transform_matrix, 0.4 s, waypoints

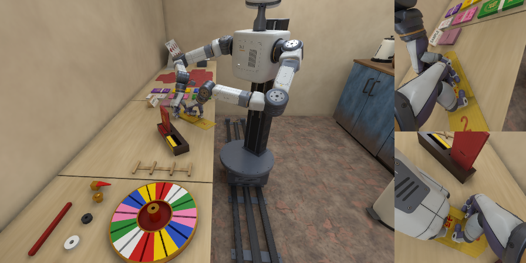R 536 -134 8, -17 19 -97, 98 11 -15, 22, tips 17 21 107, 16 73 108, 6 43 74, -10 40 66, -21 39 60. L 485 -61 4, 0 3 -100, -11 99 3, 11, tips 17 -28 106, 18 -64 107, 7 -43 75, -10 -40 66, -21 -39 59. Base. Camera 1094 689 525, -53 -65 -54, -76 65 -4
right matrix: -0.073 0.982 -0.173 0.536 0.975 0.107 0.193 -0.134 0.208 -0.154 -0.966 0.008; gripper: 0.022; thumb: 0.017 0.021 0.107; index: 0.016 0.073 0.108; middle: 0.006 0.043 0.074; ring: -0.010 0.040 0.066; little: -0.021 0.039 0.060
left matrix: -0.994 -0.105 0.002 0.485 -0.105 0.994 0.029 -0.061 -0.005 0.029 -1.000 0.004; gripper: 0.011; thumb: 0.017 -0.028 0.106; index: 0.018 -0.064 0.107; middle: 0.007 -0.043 0.075; ring: -0.010 -0.040 0.066; little: -0.021 -0.039 0.059
base: 0.000 0.000 0.000

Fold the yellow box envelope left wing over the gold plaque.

right matrix: -0.072 0.981 -0.179 0.537 0.975 0.107 0.194 -0.134 0.210 -0.161 -0.964 0.007; gripper: 0.019; index: 0.017 0.065 0.107; middle: 0.006 0.043 0.075; little: -0.021 0.039 0.059
left matrix: -0.994 -0.106 0.002 0.486 -0.106 0.994 0.029 -0.061 -0.005 0.029 -1.000 0.003; gripper: 0.015; thumb: 0.017 -0.028 0.107; index: 0.015 -0.073 0.114; middle: 0.007 -0.044 0.075
